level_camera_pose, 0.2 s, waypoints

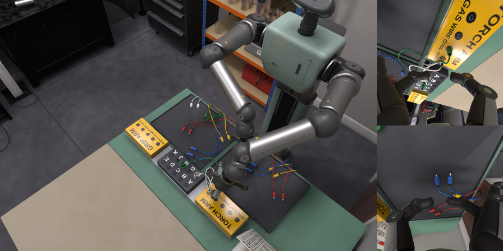R 275 1181 652, 25 96 -11, 64 -8 77, 23, tips 0 -21 129, 23 100 131, 0 20 130, -23 102 129. L 102 1132 502, -21 96 17, -41 7 -91, 36, tips 0 27 129, 23 -102 129, 0 -26 130, -23 -101 130. Base. Camera 1271, -1 81 59, 100 1 0
R569795413525596489564492577023t500500500i500500500m500500500r500500500 L526783375479596517459507409036t500500500i500500500m500500500r500500500 B500500500

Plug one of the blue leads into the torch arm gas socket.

R569801413524596489564493577023t500499500i500502498m500501500r500499501 L525783376478596517460507409036r500499498 B501500500
